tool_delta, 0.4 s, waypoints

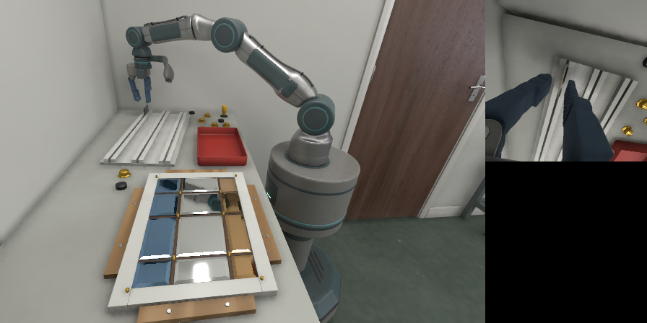R -398 321 1101, -1 100 3, 100 0 7, 26. Base. Camera 405, 4 48 88, 100 -8 0

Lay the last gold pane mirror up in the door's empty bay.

R497500500500500500500 B500500500
